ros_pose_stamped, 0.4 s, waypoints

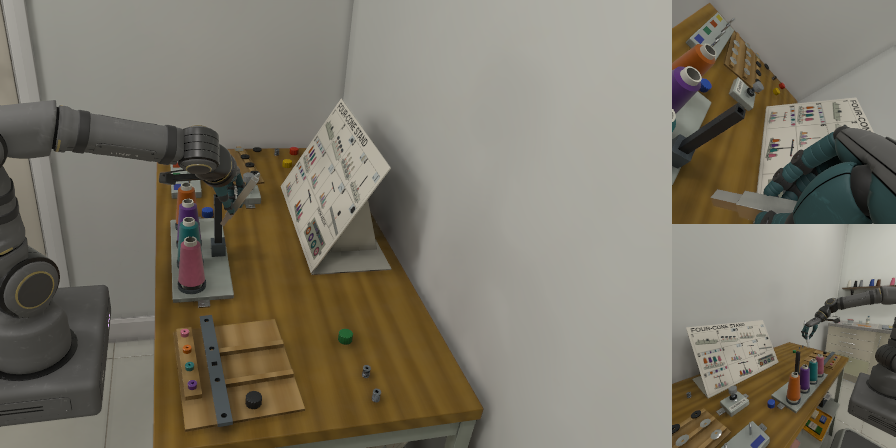R 424 130 200, 20 8 -98, 39 91 15, 10, tips 13 26 104, 18 49 105, 3 49 105. Base. Camera 314 -892 780, 26 82 -51, 97 -24 10
pose: {position: {x: 0.4241, y: 0.1305, z: 0.2002}, orientation: {x: 0.205, y: 0.973, z: 0.058, w: 0.093}}
gripper: {position: 0.0098}
thumb: {thumb_x: 0.0129, thumb_y: 0.0263, thumb_z: 0.1041}
index: {index_x: 0.0183, index_y: 0.0486, index_z: 0.1055}
middle: {middle_x: 0.0034, middle_y: 0.0489, middle_z: 0.1054}
base: {forward: 0.0000, left: 0.0000, turn_left: 0.000}

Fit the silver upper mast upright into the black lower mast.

pose: {position: {x: 0.4050, y: 0.2205, z: 0.2237}, orientation: {x: 0.067, y: 0.970, z: 0.011, w: 0.234}}
gripper: {position: 0.0000}
thumb: {thumb_x: 0.0137, thumb_y: 0.0330, thumb_z: 0.1022}
index: {index_x: 0.0179, index_y: 0.0443, index_z: 0.1041}
middle: {middle_x: 0.0035, middle_y: 0.0461, middle_z: 0.1042}
base: {forward: 0.0001, left: 0.0000, turn_left: 0.000}
